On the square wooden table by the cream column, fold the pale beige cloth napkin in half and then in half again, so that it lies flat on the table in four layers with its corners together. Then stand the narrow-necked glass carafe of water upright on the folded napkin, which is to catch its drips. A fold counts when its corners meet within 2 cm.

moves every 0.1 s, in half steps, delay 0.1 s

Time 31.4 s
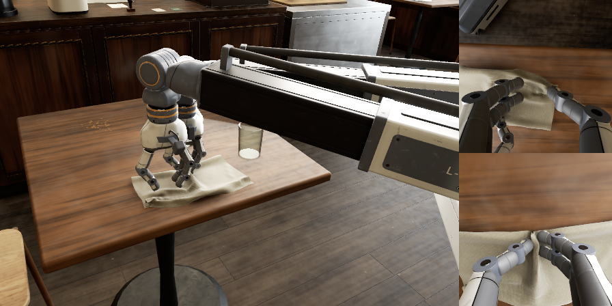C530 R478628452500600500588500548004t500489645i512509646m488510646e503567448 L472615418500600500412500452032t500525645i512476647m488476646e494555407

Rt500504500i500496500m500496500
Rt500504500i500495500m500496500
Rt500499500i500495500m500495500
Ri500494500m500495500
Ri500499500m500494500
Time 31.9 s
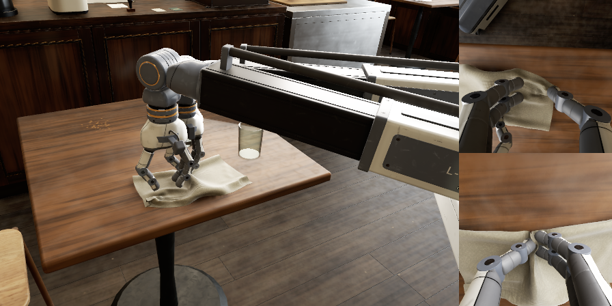C530 R478627452500600500588500548000t500491646i512507647m488506647e503566448 L472615418500600500412500452032t500525645i512476647m488476646e494555407

Rt500505498i500497498m500498498
Rt500510496i500495497m500496497
Rt500514495i500491496m500493496
Rt500513495
hold
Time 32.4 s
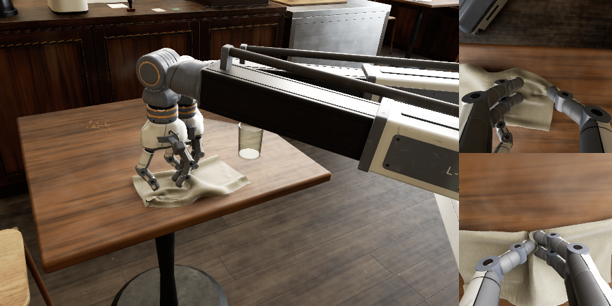C530 R478627452500600500588500548000t500491645i512505647m488505646e503567448 L472615418500600500412500452032t500525645i512476647m488476646e494555407

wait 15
R504500502497500505500 L511498510
R504500502492500512500 L521498521
R507496503487500518500 L532500535
R507494503485500524500 L540500543
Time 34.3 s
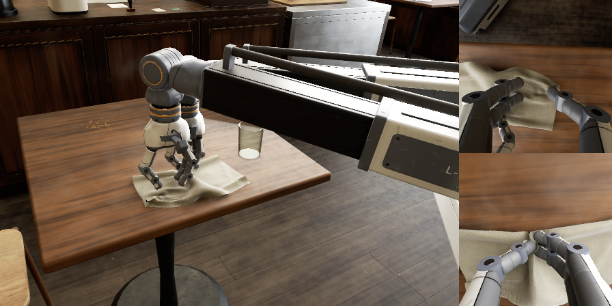C530 R478627452496600498588505548000t500492646i512505647m488505647e505567449 L474615420500600500412500452032t500525645i512476647m488476646e496556408

R507494503483500527500 L544500547
R507492503483502527500 L545500545
R508492502484502526500 L539500540
R506492501488500521500 L530500531
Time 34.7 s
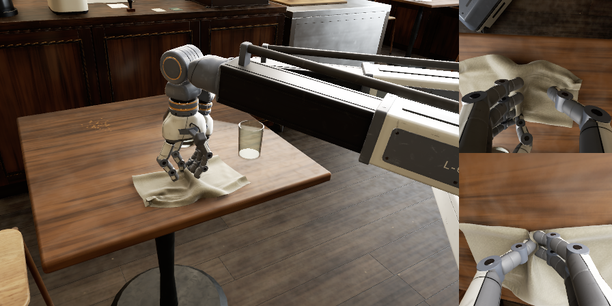C530 R478627452478597486585525546000t500492646i512505647m488505647e516568455 L482616429500600499412500452032t500525645i512476647m488476646e503556416

R504494500491500515500 L520500523
R502496501493500510500 L517500517
hold
R502496501
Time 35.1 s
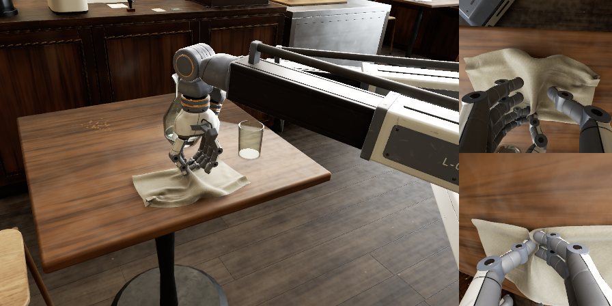C530 R479626452467592479582538543000t500492646i512505647m488505647e523569459 L487617435500600499412500452032t500525645i512476647m488476646e507557421

L501496498
hold
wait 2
L501502498
L501518498
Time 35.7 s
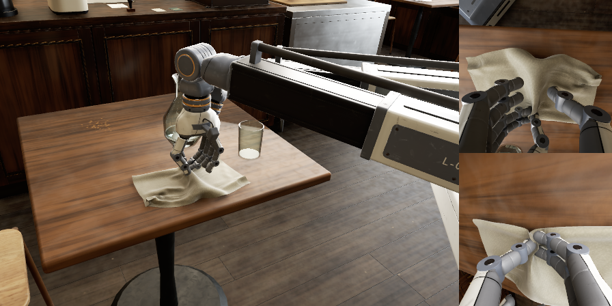C530 R479626453467592479581539543000t500492646i512505647m488505647e524569459 L487616435500600500412500452032t500525645i512476647m488476646e508556421

L499534497
L496544498
L496544498
L499540497
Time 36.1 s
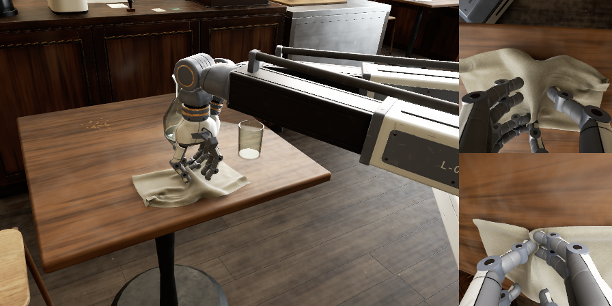C530 R479626453467592479581539543000t500492646i512505647m488505647e524569459 L486623435500600500412500452032t500525645i512476647m488476646e507562421

L501530498
L503516499
L502510501
L502508501
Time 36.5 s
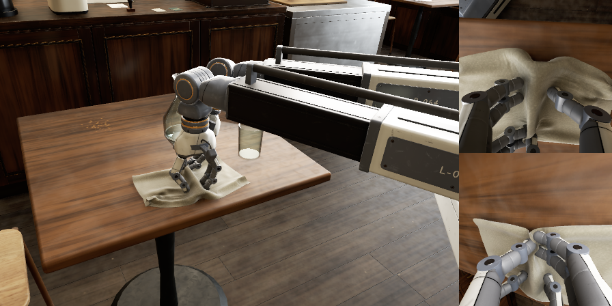C530 R479626453467592479581539543000t500492646i512505647m488505647e524569459 L486628435500600500412500452032t500525645i512476646m488476646e507567420

L503506499m500500501
L503504499
hold
Lt500500501
L500504500m500499501
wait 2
L503504499t500498500i500501500m500501500
Lt500495500i500505500m500505500
hold
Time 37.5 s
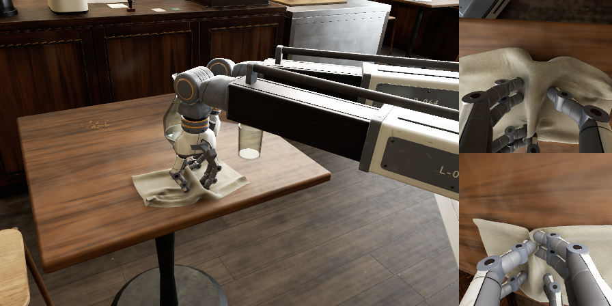C530 R479626453467592479581539543000t500492646i512505647m488505647e524569459 L486628435500600500412500452031t500524646i512476647m488476647e507567420

Lt500495500i500505500m500505500
L502502501t500495500i500505500m500505500
Lt500495500i500505500m500505500
Lt500495500i500505500
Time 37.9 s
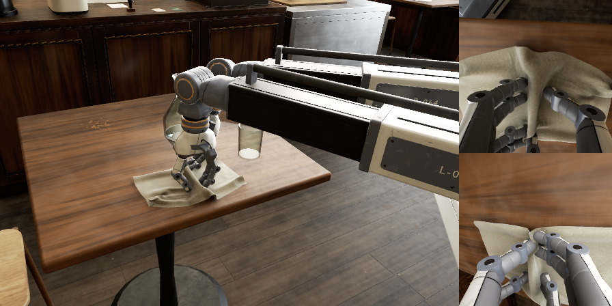C530 R479626453467592479581539543000t500492646i512505647m488505647e524569459 L486628435500600500412500452020t500519645i512482647m488481646e507567420

L503504499t500495500i500505500m500505500
Lt500496500i500505500m500504500
Lt500496500i500505500m500504500
Lt500496500i500505500m500504500
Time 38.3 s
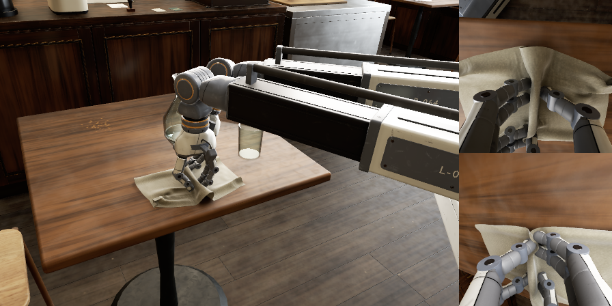C530 R479626453467592479581539543000t500492646i512505647m488505647e524569459 L486628435500600500412500452008t500513645i512488647m488487646e507567420

Lt500496500i500505500m500504500
Lt500496500i500505500m500504500
Lt500496500i500505500m500504500
Li500505500m500504500
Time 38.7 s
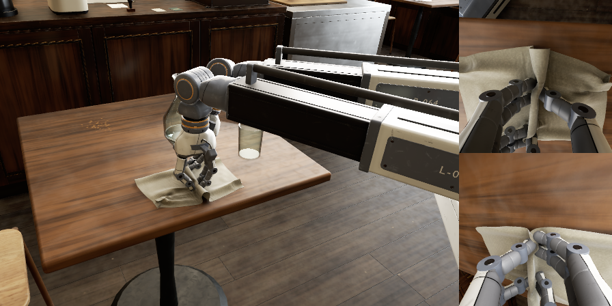C530 R479626453467592479581539543000t500492646i512505647m488505647e524569459 L486628435500600500412500452000t500509645i512493647m488491646e507567420

Lt500501500i500505500m500504500
L502502501i500506499m500505500
Li500501499m500505500
L501504498m500506500
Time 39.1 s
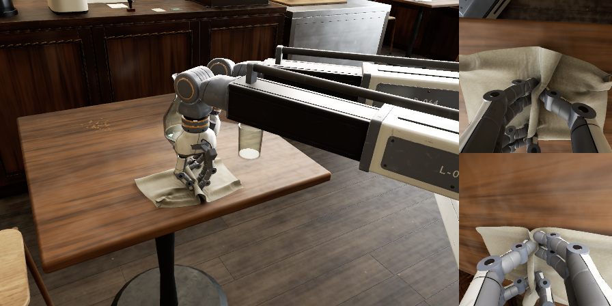C530 R479626453467592479581539543000t500492646i512505647m488505647e524569459 L486628435500600500412500452000t500510646i512496647m488494647e507567421

Li500502499m500501499
Lt500495498i500506498m500503498
Lt500491496i500509497m500506497
L501502498t500489495i500510496m500508496
hold
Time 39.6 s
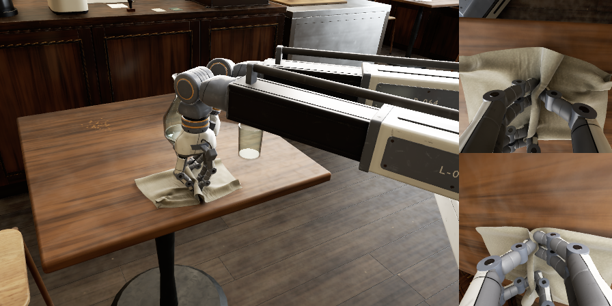C530 R479626453467592479581539543000t500492646i512505647m488505647e524569459 L486628435500600500412500452000t500510645i512497647m488496646e507567420

hold
L501504498
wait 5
L503502499
hold
L501504498
hold
hold
hold
L501502498
hold
hold
R503486499503500499500 L503490499
R503472499 L504476500503500497500
R505456498503500497500 L506458501504500495500
R509444500503500493500 L508442502503500493500
